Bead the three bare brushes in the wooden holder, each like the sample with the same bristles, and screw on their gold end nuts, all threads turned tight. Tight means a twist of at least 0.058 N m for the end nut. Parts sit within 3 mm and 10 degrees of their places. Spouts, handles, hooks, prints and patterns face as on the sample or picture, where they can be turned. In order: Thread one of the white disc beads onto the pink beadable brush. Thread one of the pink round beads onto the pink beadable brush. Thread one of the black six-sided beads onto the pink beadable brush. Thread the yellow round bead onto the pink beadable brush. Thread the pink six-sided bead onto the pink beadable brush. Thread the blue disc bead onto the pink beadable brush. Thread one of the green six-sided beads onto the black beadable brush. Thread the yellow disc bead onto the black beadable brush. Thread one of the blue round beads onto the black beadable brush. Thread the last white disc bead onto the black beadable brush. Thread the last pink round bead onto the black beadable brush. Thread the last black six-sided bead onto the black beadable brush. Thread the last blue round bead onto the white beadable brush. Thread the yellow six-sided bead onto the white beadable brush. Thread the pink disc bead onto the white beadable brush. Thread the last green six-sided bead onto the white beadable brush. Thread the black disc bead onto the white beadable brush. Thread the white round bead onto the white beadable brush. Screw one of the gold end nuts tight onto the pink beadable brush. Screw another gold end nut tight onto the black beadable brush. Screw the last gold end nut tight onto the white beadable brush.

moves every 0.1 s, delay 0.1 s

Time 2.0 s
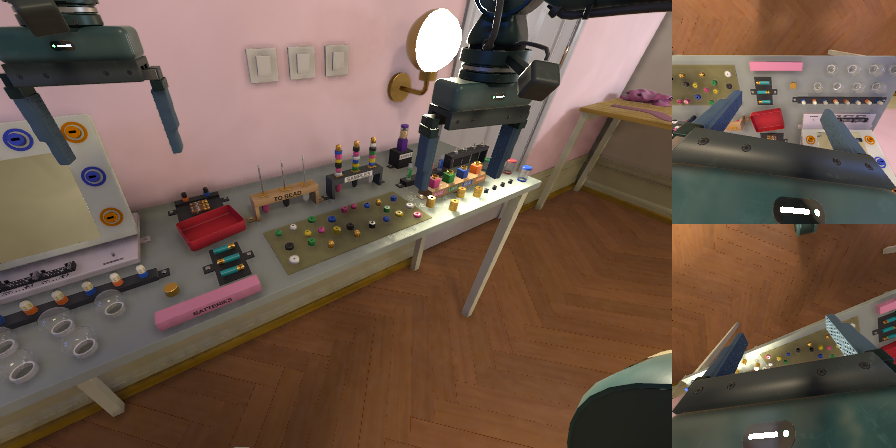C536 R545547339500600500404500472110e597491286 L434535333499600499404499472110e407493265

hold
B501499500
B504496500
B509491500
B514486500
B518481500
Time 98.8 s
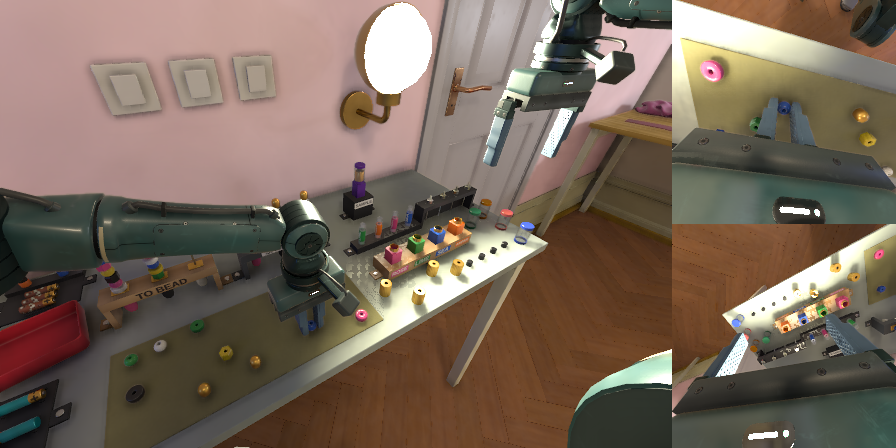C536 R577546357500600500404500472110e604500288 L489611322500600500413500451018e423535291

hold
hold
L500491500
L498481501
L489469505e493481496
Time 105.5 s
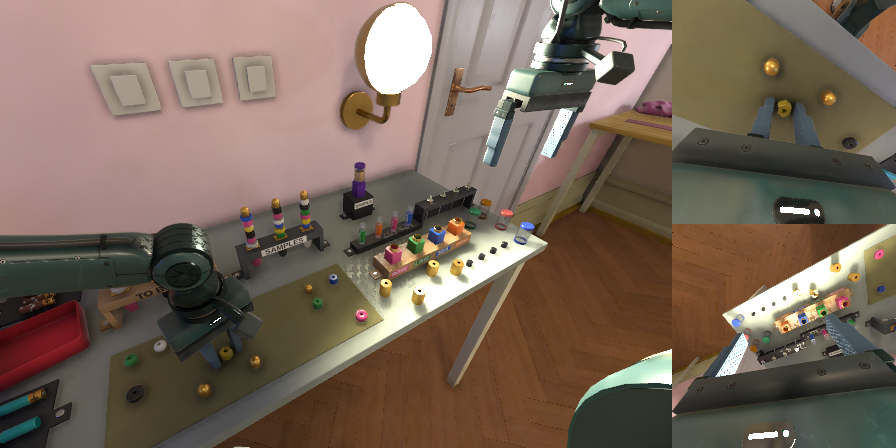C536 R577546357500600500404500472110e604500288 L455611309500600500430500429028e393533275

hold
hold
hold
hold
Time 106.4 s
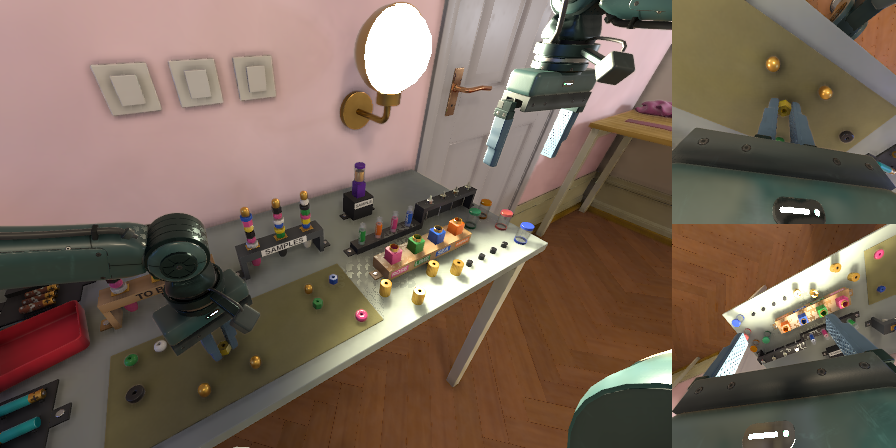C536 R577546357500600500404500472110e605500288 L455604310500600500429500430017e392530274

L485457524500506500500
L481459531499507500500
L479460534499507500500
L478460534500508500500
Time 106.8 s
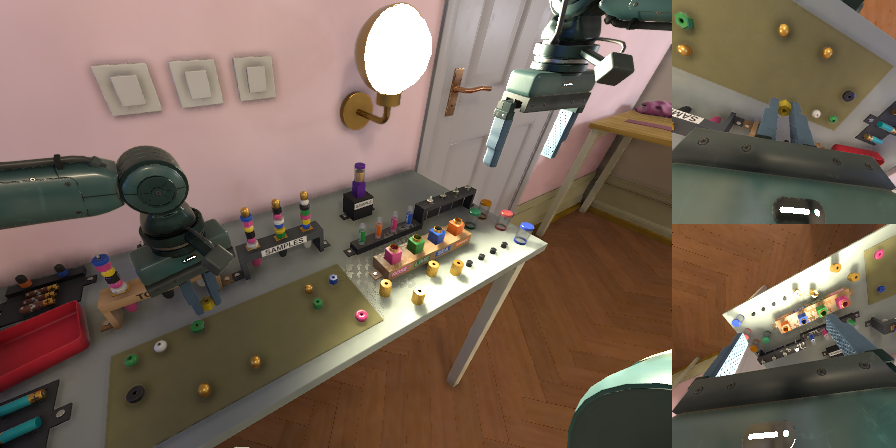C536 R577547357500600500404500472110e605500288 L449589320500600499423500436017e392525273

L478460534501508500500
L478462534501507501500e513486506
L478468536500507501500e516489509
L478475536500506500500e518494512
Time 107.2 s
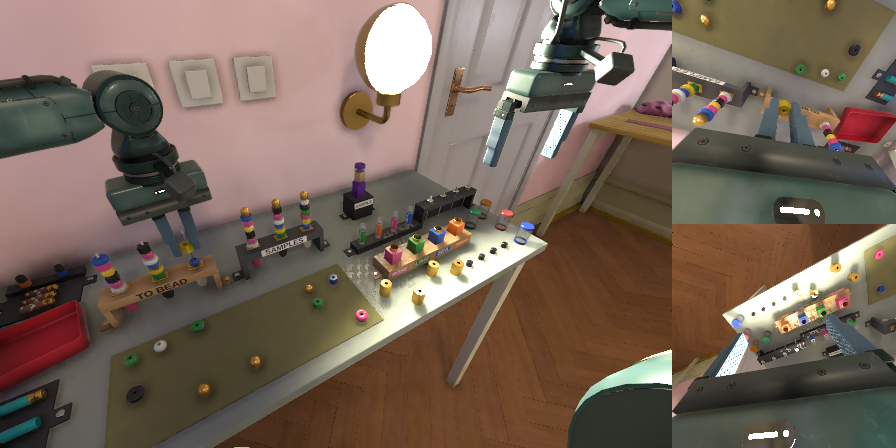C536 R577547357500600500404500472110e605500288 L440573335500600500417500445017e395520274

L481486529500504500500
L486495520
L493499511
hold
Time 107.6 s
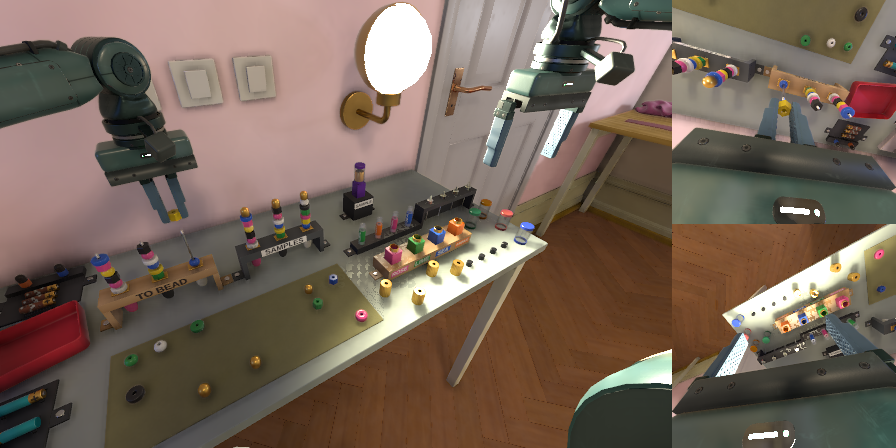C536 R577547357500600500404500472110e605500288 L433567346500600500414500449017e401519278

hold
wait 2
L500507500
L500514500
L499518500
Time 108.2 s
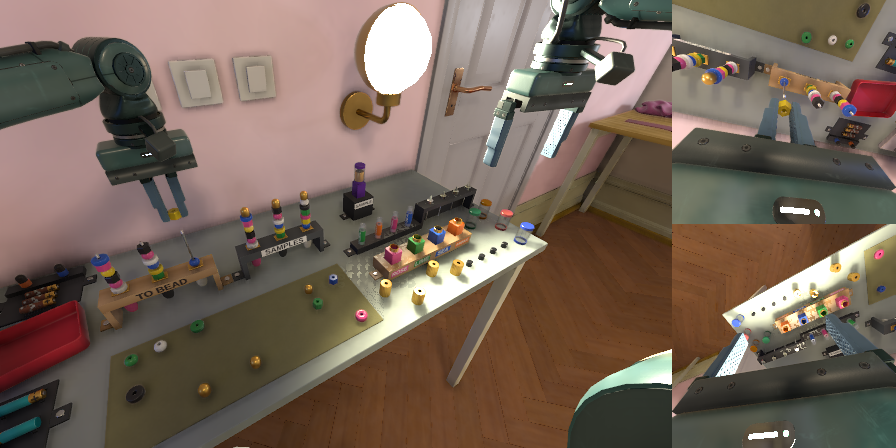C536 R577547357500600500404500472110e604500288 L433568347500600500414500449017e402520279

L500517500
L500518500
L500522500
L500531500e497511501
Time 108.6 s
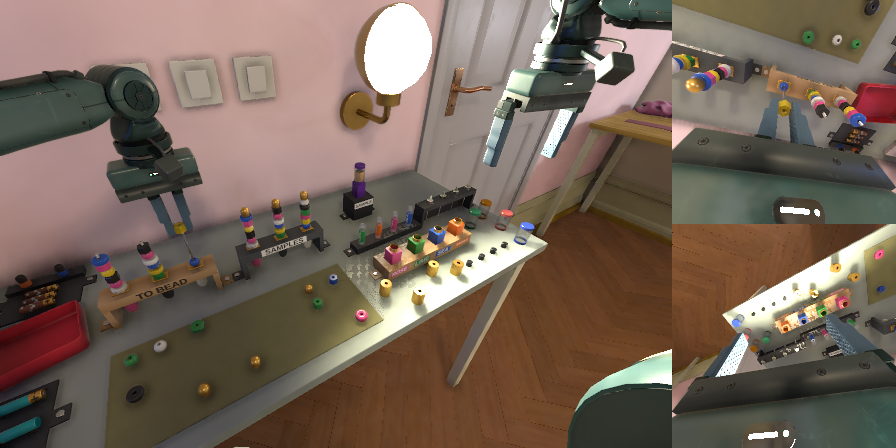C536 R577547357500600500404500472110e604500288 L433577347500600500414500449017e400524279

L500537500
L500531500
L500521500500500500510
L500510500
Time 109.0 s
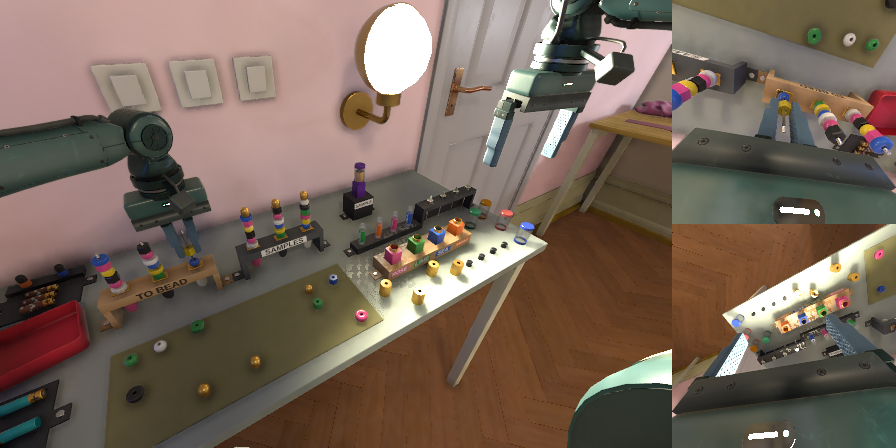C536 R577547357500600500404500472110e605500288 L433589346500600500414500449017e400529280

hold
hold
hold
hold
L504499494
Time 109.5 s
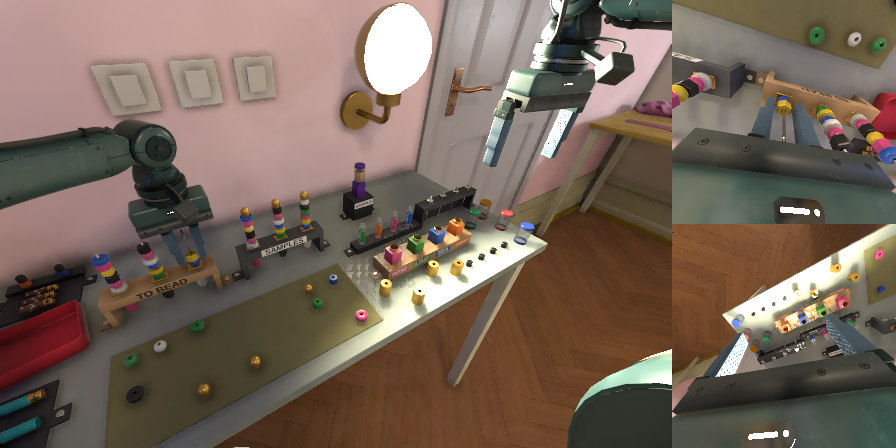C536 R577547357500600500404500472110e605500288 L433591346500600500414500449027e399530280

L509498487
L520498477
L531499472500500500505e496491495
L543503478500501500500
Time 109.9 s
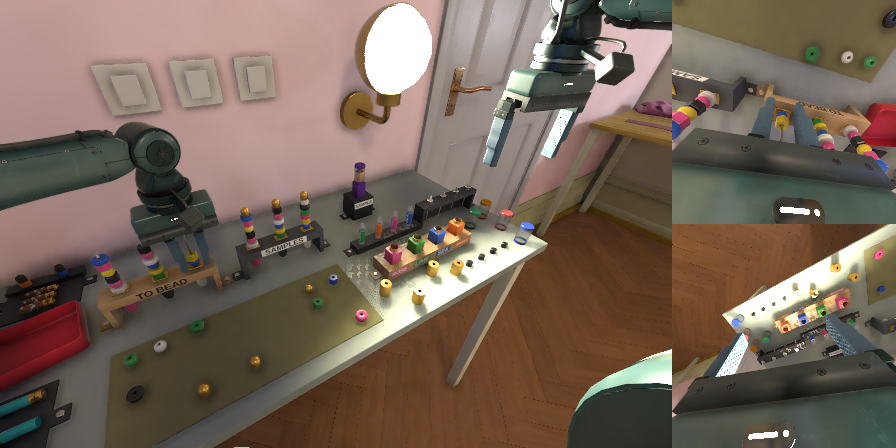C536 R577547357500600500404500472110e605500288 L441591338500600500414500449030e397528278

L551507487
L555510493
L554510494
L555510494e532502517
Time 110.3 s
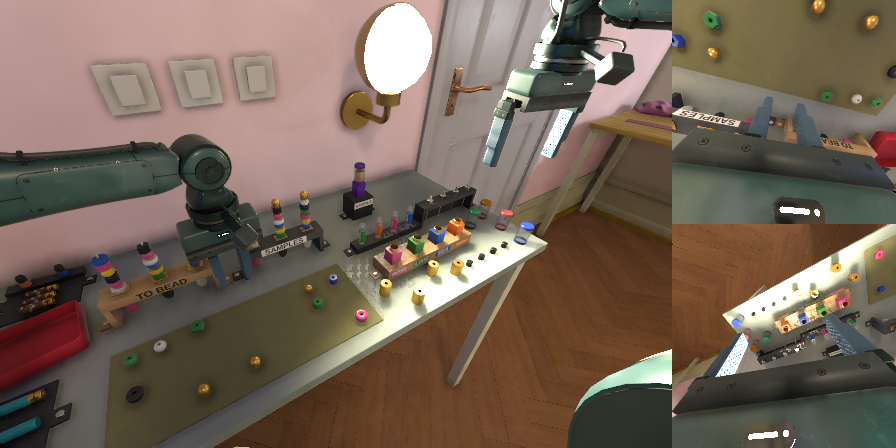C536 R577547357500600500404500472110e605500288 L459594334500600500414500449032e404528282

L554509494500501499500e535503517
L554509495e536505515
L554510495e539507514
L554510494500501500500e542506512
